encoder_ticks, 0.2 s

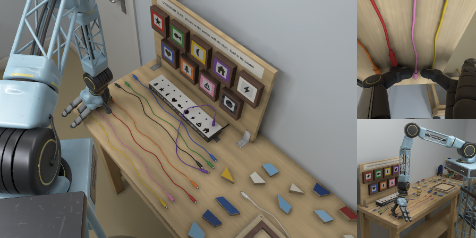R joints 11 68 2 110 -55 -18 -78, 655 -7 6, 24 25 -94, -55 83 8, 16, tips 0 -20 157, 30 119 162, 0 19 160, -30 124 157. Torso joints 822. Base. Camera -302 -284 1156, 60 -6 -80, -10 -99 0
2168,2827,2076,3303,1424,1844,1165,16,0,-20,157,30,119,162,0,19,160,-30,124,157,822,0,0,2048

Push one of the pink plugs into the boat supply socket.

2170,2830,2079,3301,1421,1845,1167,17,0,-22,158,30,124,156,0,20,159,-30,124,157,822,0,0,2048
